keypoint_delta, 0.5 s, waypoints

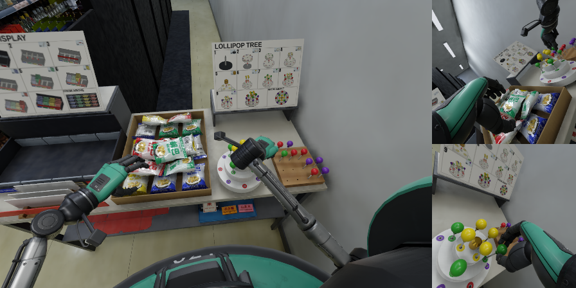R 149 521 366, 12 99 12, 61 -17 77, 19, tips 15 28 124, 24 62 125, 6 63 126, -10 43 56, -22 42 51. L -237 489 268, 26 82 50, -40 57 -72, 64, tips 15 -7 124, 21 -86 125, 4 -86 125, -12 -87 121, -27 -89 109. Base. Camera 676, 0 77 63, 100 0 0

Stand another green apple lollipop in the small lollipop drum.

R497509504513498506495503483t501510498i499497499m500495498r500500499l501499500 L500500501501497501498503495t501500500i500499500m499500500r500500500 B500500500
